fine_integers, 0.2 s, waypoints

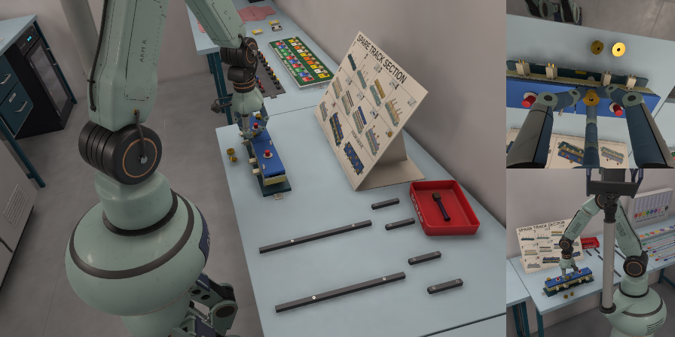R 276 258 90, -1 0 -100, 37 93 0, 19, tips 0 -16 146, 16 8 146, -15 11 146. Base. Camera 179 -620 677, 7 77 -63, 97 -20 -13
27638,25814,8989,-5957,-30782,8,1860,0,-1590,14552,1566,847,14612,-1481,1058,14561,0,0,0

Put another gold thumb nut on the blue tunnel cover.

27867,25795,8934,-19326,-24680,-27,386,0,-287,13895,-640,144,13415,383,-292,13375,19,-1,2
